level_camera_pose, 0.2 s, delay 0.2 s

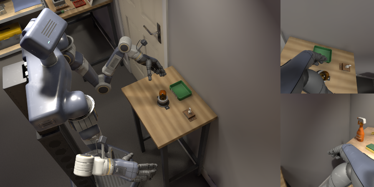R -89 946 440, 50 68 54, 81 -15 -56, 96, tips 15 -12 123, 21 106 124, 4 106 125, -13 107 122, -28 104 102. L -12 981 935, 33 61 -72, -64 -41 -64, 96, tips 15 12 123, 21 -106 124, 4 -106 125, -13 -107 122, -28 -104 102. Base. Camera 1197, -8 76 64, 99 10 0
R478736360550568554581485444096t500500500i500500500m500500500r500500500l500500500 L497745484533561428436459436096t500500500i500500500m500500500r500500500l500500500 B500500500

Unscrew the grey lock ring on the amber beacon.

R478737360550568554581485444096 L498748483527571435433465434077t500488501i500513501m500513500r500513500l500510505
